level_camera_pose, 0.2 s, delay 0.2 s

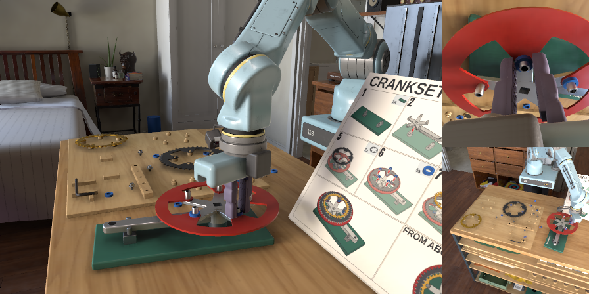R 34 251 524, 0 100 -1, -74 -1 -67, 16. Base. Camera 1156, 0 29 96, 100 -1 0
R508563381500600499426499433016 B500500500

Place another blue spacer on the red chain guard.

R508564381500600499425499433009
